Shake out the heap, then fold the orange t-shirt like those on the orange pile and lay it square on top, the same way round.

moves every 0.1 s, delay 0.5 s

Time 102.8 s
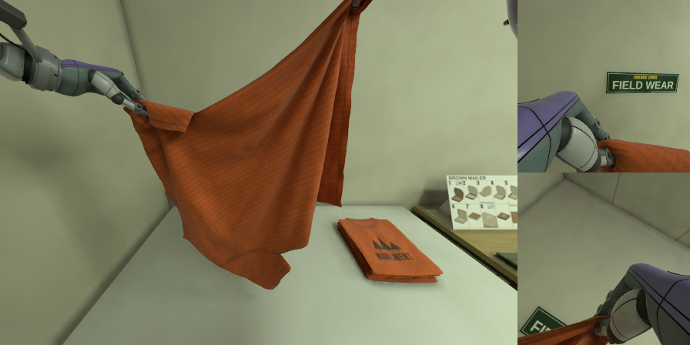C523 R546460352484555582493416554000t514540625i521549625m505548626r488547622e596517282 L436504353561572534506538408000t514464625i521451625m503452626r487453621e387533267 E500523

R513518501497500502500 L501464498513494510500
R513517501497500503500 L500463498513494510500
R513518500497500503500 L501462498512494510500
R512517500497499502500 L501465498511495509500
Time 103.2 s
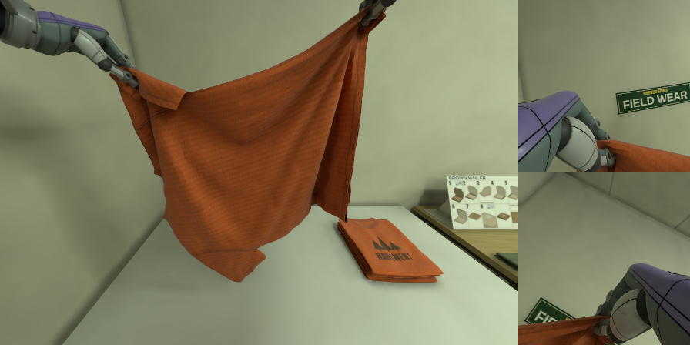C523 R552467352482557580496418557000t515540625i521549625m505548626r488547622e601523280 L435488353548572550506554416000t514464625i521451625m503452626r487453621e389525269 E500523

R511514500498500502500 L501470498510496507500
R507510500 L500479499508497505500
R503505500499500501500 L500488500505498503500
hold
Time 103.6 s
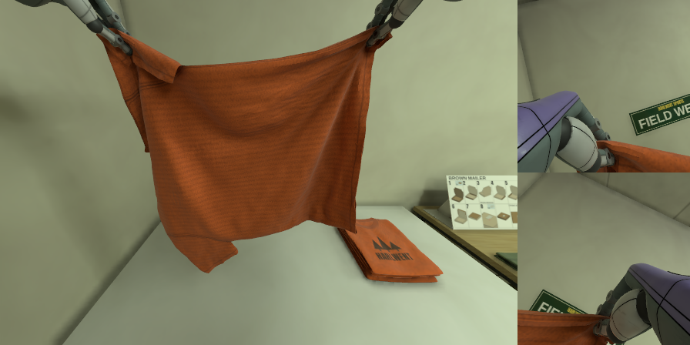C523 R557475352480559578499420560000t515540625i521549625m505548626r488547622e605528277 L435472353533567566503569428000t514464625i521451625m503452626r487453621e393519271 E500523

hold
hold
hold
hold
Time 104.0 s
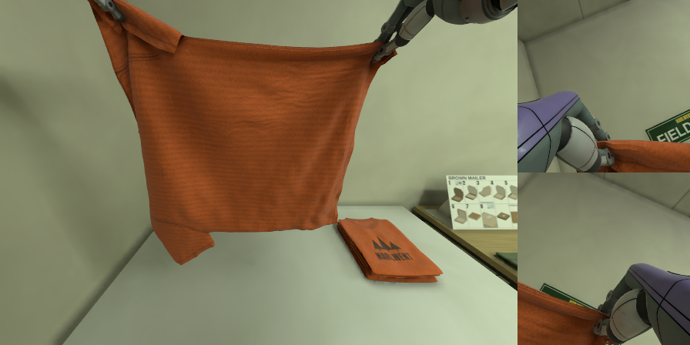C523 R561480352479561577500422562000t515540625i521549625m505548626r488547622e608531275 L435461352523561576500578438000t514463625i521451625m503452626r487453621e396515273 E500523

R501500500
R501501501
hold
hold
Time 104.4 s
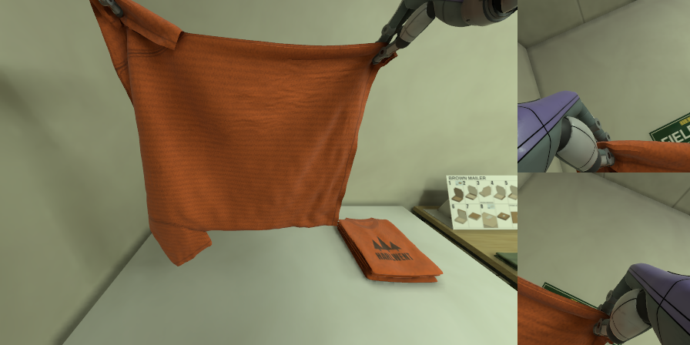C523 R561480352478561576501422563000t515540625i521549625m505548626r488547622e608531274 L435461353522560576500578438000t514463625i521451625m503452626r487453621e396515273 E500523

hold
hold
R500483511500500499500 L500483512499499501500
R500465523499500499500 L500466524498498501500
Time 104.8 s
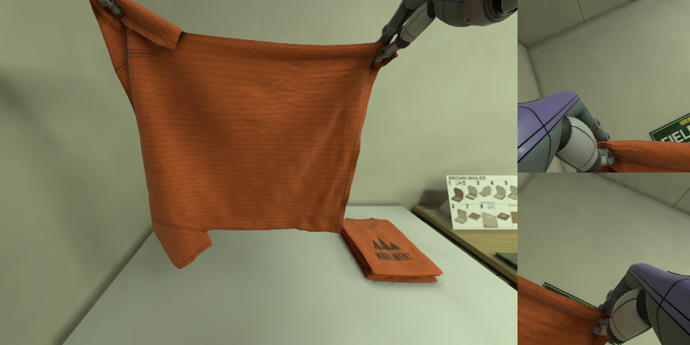C523 R561481352478561576501422563000t515540625i521549625m505548626r488547622e608531274 L435461353522560576500578438000t514463625i521451625m503452626r487453621e396515273 E500523

R499456530 L502458531498497501500
R500461530499501499500 L501462530498497502500
R499470522498501499500 L502471522499496502500
R499482512498501499500 L502484511499495502500
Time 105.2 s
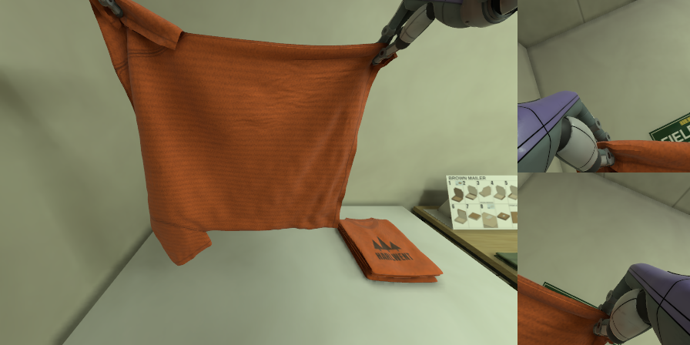C523 R561481352478561576501422563000t515540625i521549625m505548626r488547622e608531274 L435461353522560576500578438000t514463625i521451625m503452626r487453621e396515273 E500523

R500504497 L500506497499495502500
R500523484500501499500 L500523484500497501500e466523496
R500533477 L499534478500498501500
R499534474499500500500 L500535474500498501500
